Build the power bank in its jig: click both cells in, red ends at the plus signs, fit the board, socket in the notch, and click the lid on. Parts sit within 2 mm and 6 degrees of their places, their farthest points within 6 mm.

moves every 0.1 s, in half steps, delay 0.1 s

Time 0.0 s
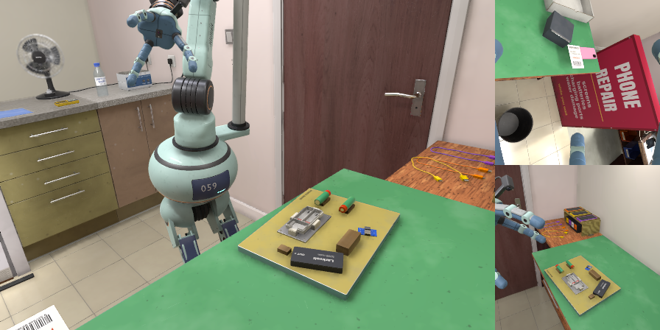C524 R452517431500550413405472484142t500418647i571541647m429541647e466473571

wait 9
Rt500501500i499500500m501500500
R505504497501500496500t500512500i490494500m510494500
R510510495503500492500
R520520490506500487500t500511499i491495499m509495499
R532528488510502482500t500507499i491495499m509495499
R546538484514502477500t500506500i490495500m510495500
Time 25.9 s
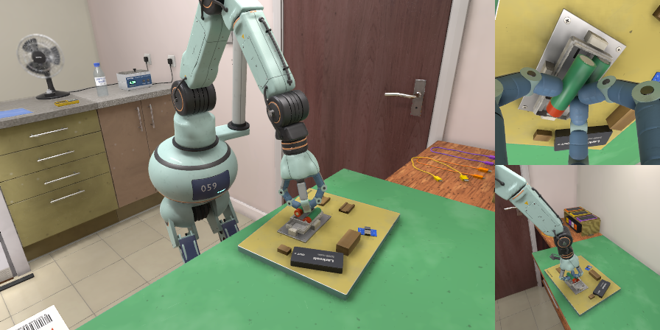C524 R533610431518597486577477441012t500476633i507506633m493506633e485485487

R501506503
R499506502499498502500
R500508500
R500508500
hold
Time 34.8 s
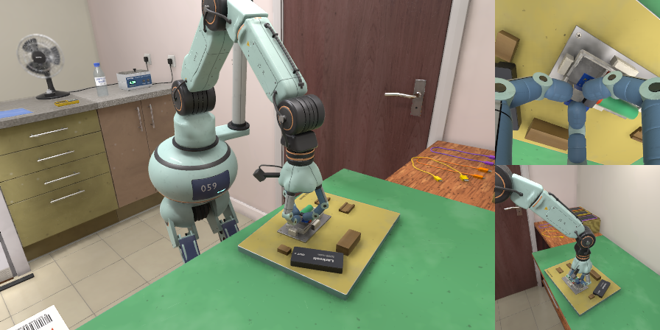C524 R526610420501600502560498580012t500486632i513506632m488506633e488495477

R498512499
hold
hold
R500500500
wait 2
R500502500501502498500
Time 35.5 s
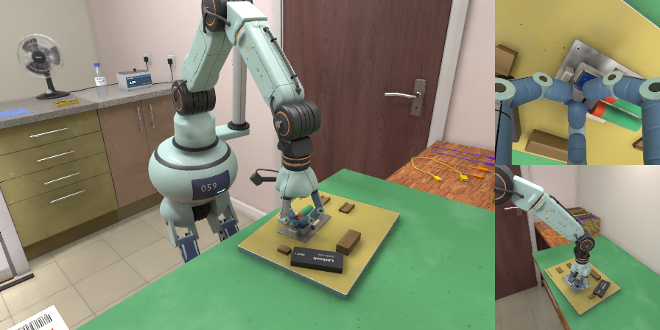C524 R524613420501600503561498579012t500486632i513506632m488506633e488495476

hold
R501502498
hold
hold
hold
Rt500501500m506499497
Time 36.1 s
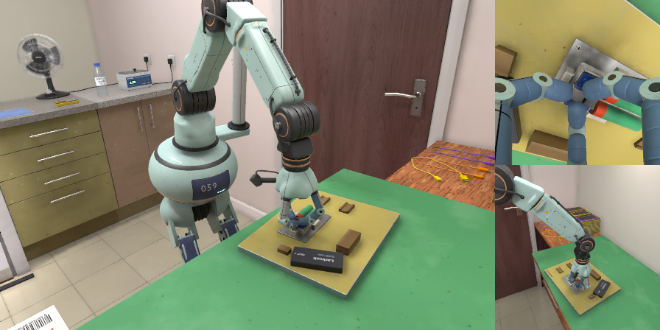C524 R525613420501600503561497579012t500486632i513506632m488506633e488496476

R500502500
R500506500
R500508500
R500506500
R500506500
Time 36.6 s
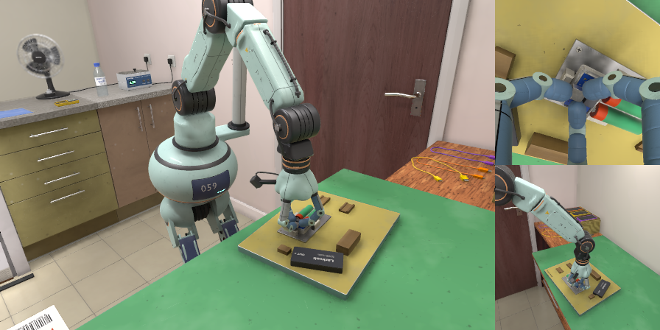C524 R525614420501600503561497579012t500486632i513506633m488507633e488496475

R500506500
hold
R500502500
hold
Ri494499496
hold
Ri496499497m504499497
Rt500501500i498500499m501500499
Rt500499500i501500500m499501500
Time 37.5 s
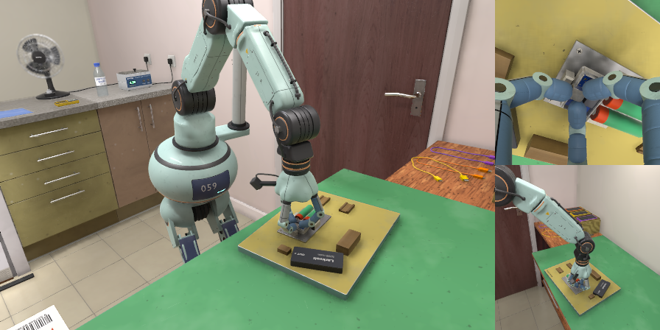C524 R525615420502600503561497579012t500486632i513506632m488507632e488497475

Rt500497500i503501500m497501500
hold
hold
R500500500m498501501
R500494500i502501501
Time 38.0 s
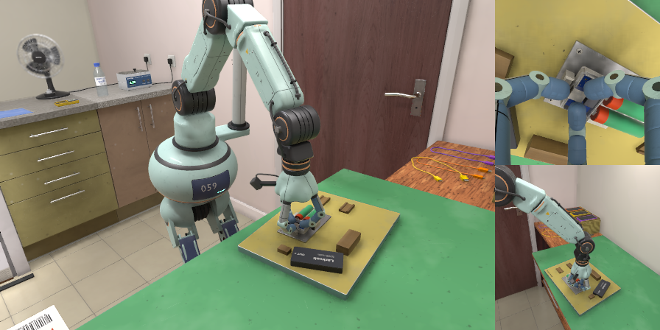C524 R525615420502600503561497579016t500483632i515507632m487507632e488497475

R501486498499504497500
R501478496495512496500i500501501m499501501
R500476494493522496500
R501482490490536492500
R504492482487548489500
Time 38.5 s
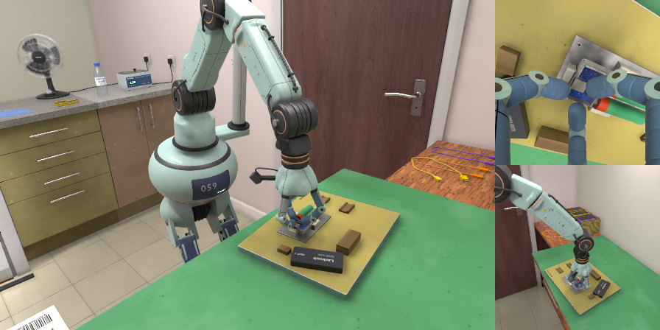C524 R525611419504600500568498573019t500483632i516508633m485508633e487494477

R505498479486560487500
R506498477487568483500
R505500474490576480500
R506500470495584477500
R507502468499590477500
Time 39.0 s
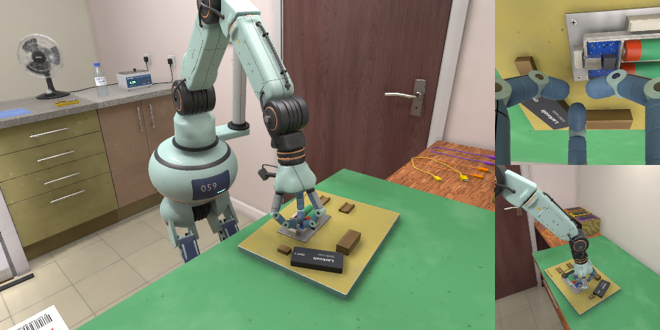C524 R526610413513598483597492524019t500483632i516508633m485509633e485491479

R509500467504594476500
R510500465508594475500
R510500463514598477500t500494501i504503500m495503500
R508500465519596481500t500493501i505504500m494504500
R508500465522592484500t500495500m496503499
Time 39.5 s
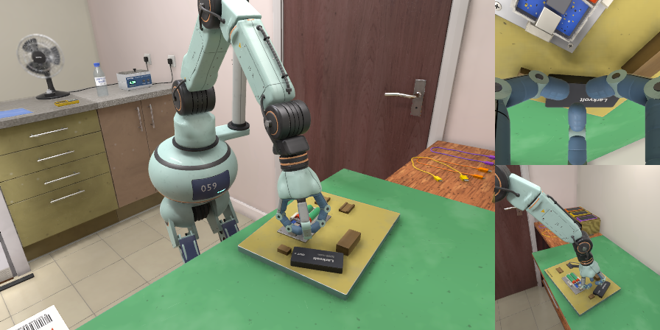C524 R529610403515596476577474441021t500482632i516509633m484509633e486494476

R510500465523588489500t500488501i511507502m489506502
R509500467523582495500t500496500i504502500m496502500
R508500471523574499500t500491503i512507508m488507508
R506500475522566503500t500494504i506503503m494504503
R505500480518552504500t500487511i512507510m488507510
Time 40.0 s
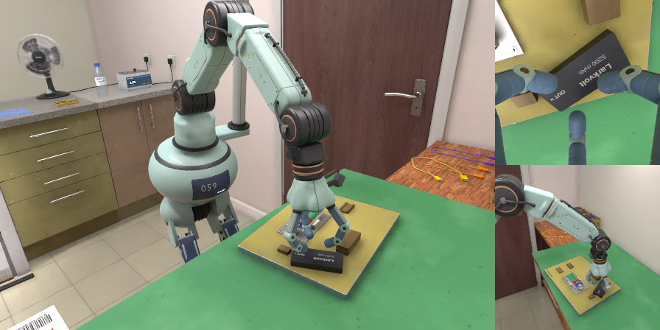C524 R531610395507599489508488401044t500471634i526515635m474515635e489505468

R503500484513542505500t500485510i512507508m488507508
R504500489511530506500t500489508
R503500492507518504500t500494503
hold
hold
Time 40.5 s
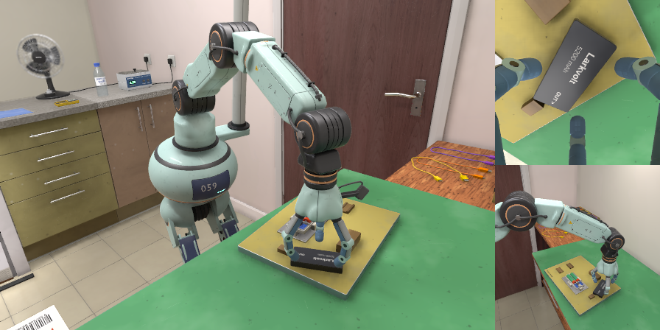C524 R532610391500600500473500404079t500454646i542524646m458524646e492516462

hold
Rt500499500
R500502500
R500506500
R501512498
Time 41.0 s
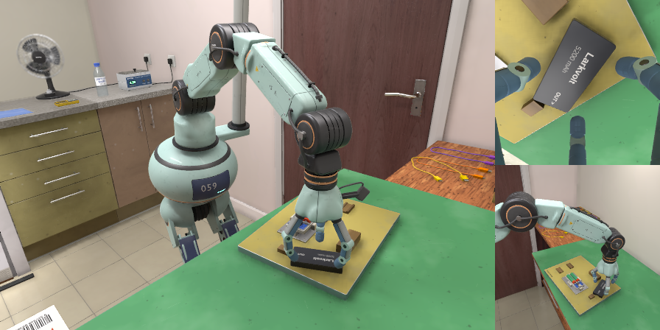C524 R532610391500600500473500404080t500452646i542524646m458524646e492516462

R501518498
R501522498
R500520500
R500516500
hold
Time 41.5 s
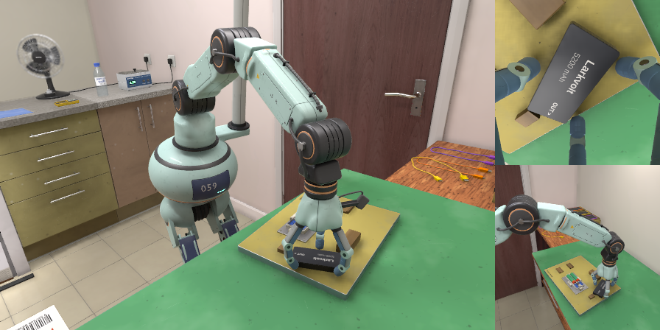C524 R532615391500600500473500404080t500452646i542524646m458524646e492518461

hold
Rt500505499i496497500m504497500
hold
Rt500505498i496497499m504497499
Rt500505496i496498497m505497496
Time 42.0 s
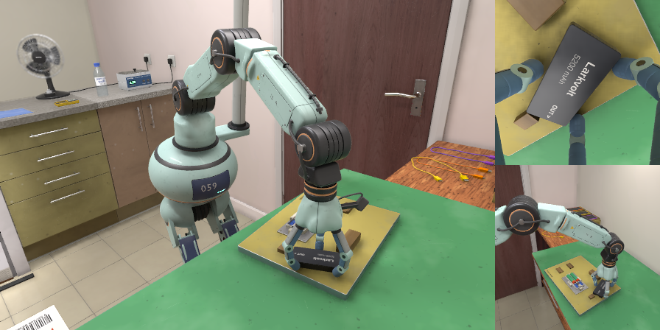C524 R532616391500600500473500404073t500456646i539522646m461522646e493519461

Rt500501500i497499500m503499500
Rt500504500i494497499m506497499
Rt500506500i492495499m508495500
Ri492495499
Rt500507499
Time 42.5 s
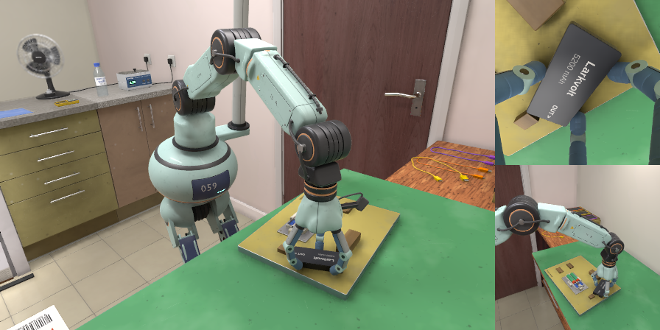C524 R532616391500600500473500404064t500459645i533520645m466520645e493519461

Rt500507498i496497499m505495498
Ri497497499
hold
R500492500
R499480502500498500500
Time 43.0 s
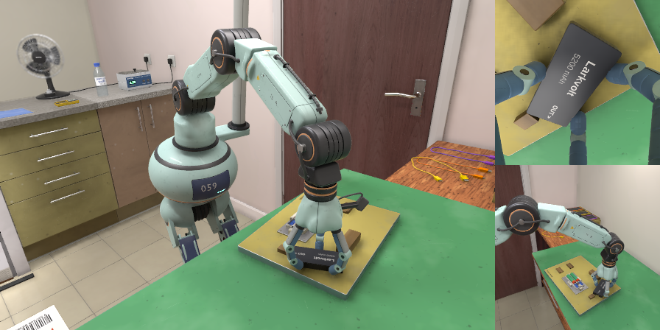C524 R532615391500600500473500404062t500459644i532520645m467520644e493519461

R500468513500490500500i498496499m504494499
R500462525500478500500
R502460545500458500500
R503466565502440501500
R505480578502426501500
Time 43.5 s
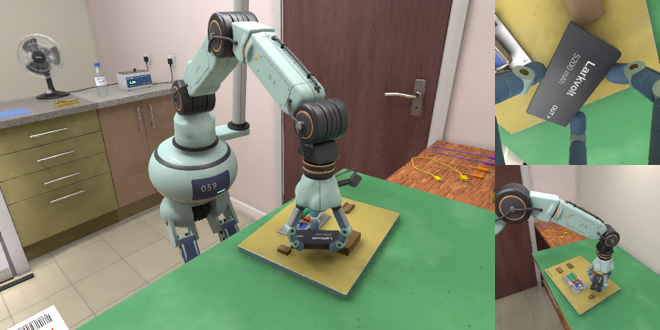C524 R532606398500600500496500400063t500459644i532520645m467520645e491510466

R505492586500418500500
R504498588500418500500
R505500586502420501500i498496499m503494499
R503508571502432501500
R503514554502448501500
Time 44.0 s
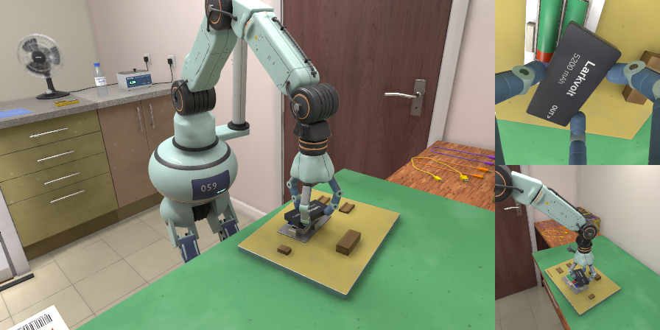C524 R533605419500600500560500420063t500459644i532519645m467520645e490495478

R502516532502470501500
R502512513502488501500
R501506503502496501500
R500502500i499496500m503494499
hold
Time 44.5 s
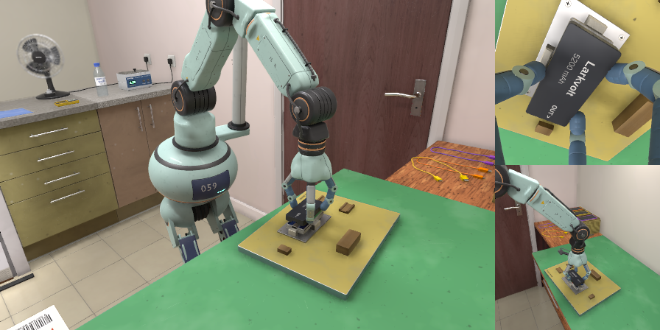C524 R533608427500600501579501439063t500459644i532519645m466520645e491492481

hold
R500504500
R501506498499498497500
R501510498
R498512499500500500500
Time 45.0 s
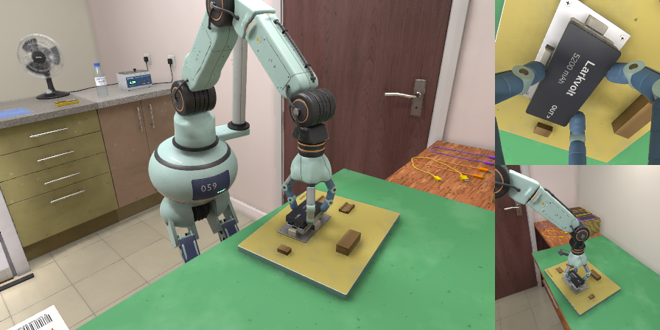C524 R533609427501600500579500439063t500459644i533519645m466519645e491493481

R500512500i500495499
R500510500
R500506500
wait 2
Rt500503500i500498500m501497500
R500500500t500501500i500500501m500500501
Rt500498502i502501502m498501502
R500498500t500496502i504502502m496502502
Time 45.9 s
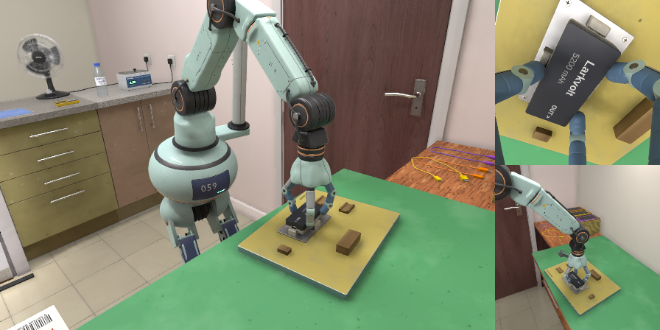C524 R533611427500600501579500439064t500457645i533519645m466520645e491494480

R500494500t500492502i509504502m492504502
R499488502t500492501i509505501m492504501
R494482504497500497500t500495500i507504500
R489480509494500492500m496502499
R480484514490500486500
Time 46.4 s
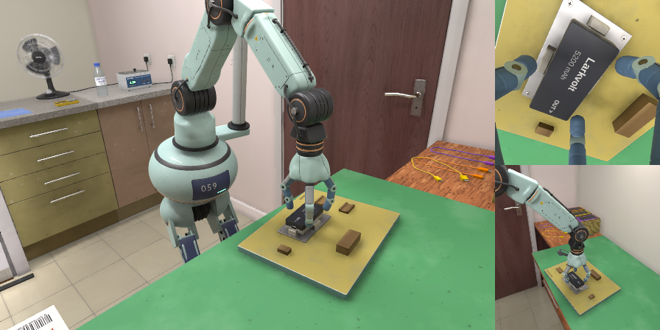C524 R533608427502600499579498439084t500449647i543524647m458524647e490492482

R474494521485500482500
R471504522485498482500
R474510521486498485500
R483516511491500490500
R492522506496500494500
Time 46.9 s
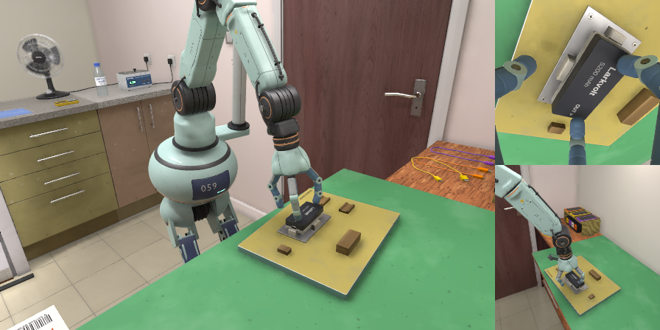C524 R526608432517598487578479441086t500449646i544525647m456525646e482483489

R497522501
R499526502
R502530501m500499501
R502532501
hold
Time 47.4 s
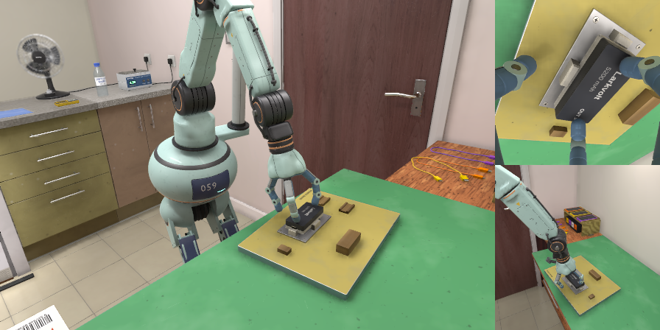C524 R526610432521597484577474442088t500449646i544527645m455527645e482483488

Rm500497502
Ri500497502
Ri500496502m501497503
R502528501i500496503m501496503
R502518501
R502504501i500495503
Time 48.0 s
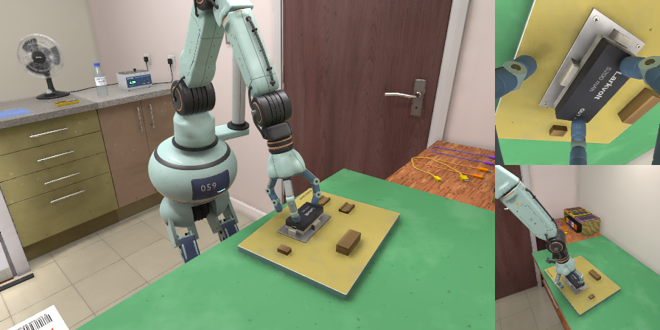C524 R526610432521596483577473442087t500449646i544527645m456527646e481483489

R499480502504500506500
R495452509501500504500m500496501
R487426521494500500500i500500499m500500499
R478418535488502498500t500494500i505505498m494505498
R474424540484502497500t500486500i512510498m488509498
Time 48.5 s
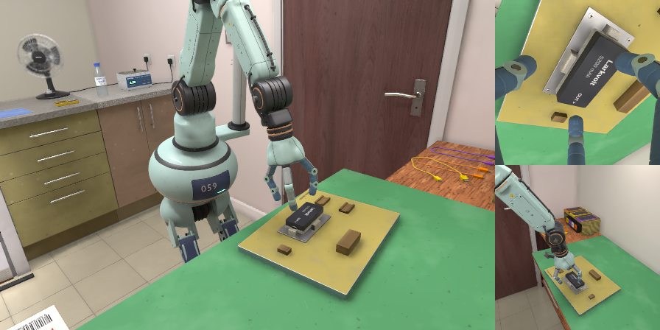C524 R524600434520596482577474442085t500449646i544523648m456523648e477477496

R471434541482502496500t500495500i505505499m495504499
R476452532486500497500t500488500i511508500m489507500
R484470522492500497500t500481500i518511500m482511500
R492486510496500499500t500480500
Rt500489500i512507499m488508499
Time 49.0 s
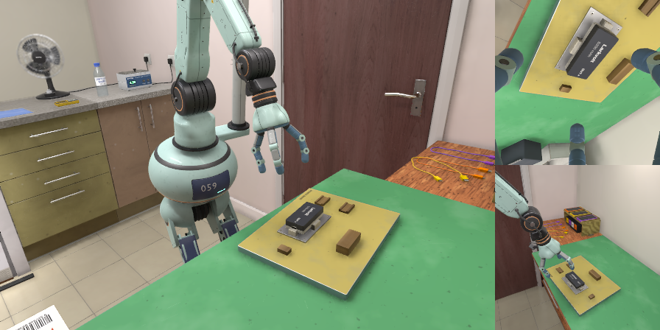C524 R518584443523592469575463445120t500432647i559534647m441533647e465468515

Rt500494500
Rt500496500
Rt500498499i501500500
hold
Rt500501500
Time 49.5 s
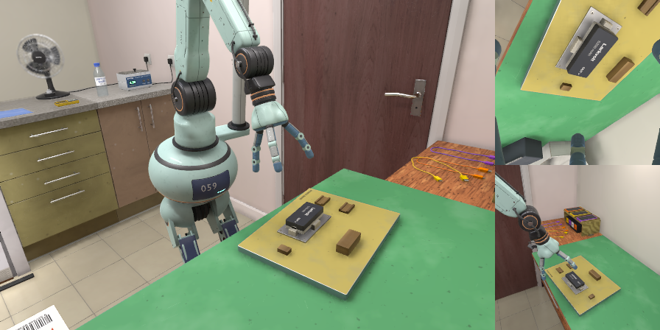C524 R518584444523592469575463446142t500417647i571541646m429541646e465468515

hold
hold
hold
hold
hold
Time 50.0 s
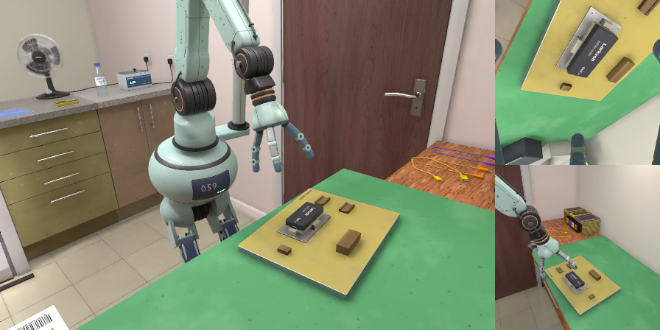C524 R518584444523592469575463446142t500418647i571541646m429541646e465468515

hold
hold
hold
hold
hold
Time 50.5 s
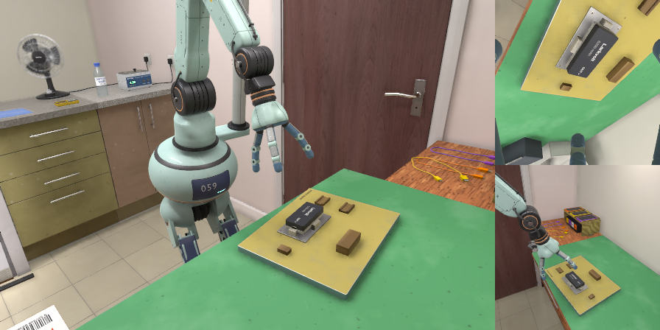C524 R518584444523592469575463446142t500418647i571541646m429541646e465468515

done
